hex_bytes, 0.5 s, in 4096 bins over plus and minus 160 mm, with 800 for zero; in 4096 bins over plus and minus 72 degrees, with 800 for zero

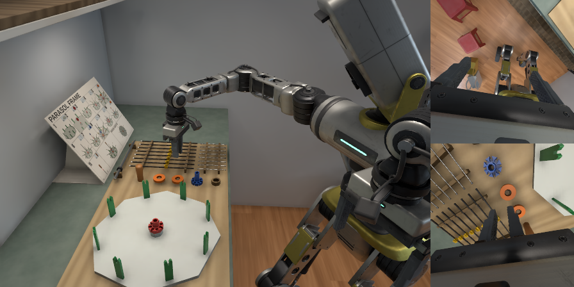R -116 568 877, 0 100 0, -33 0 -94, 20. L 258 379 315, 0 100 0, -43 0 90, 110. Base. Camera 701, 2 52 86, 100 -3 0

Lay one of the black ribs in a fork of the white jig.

78E5CAAA6805801637D18800800800800800800000800800800
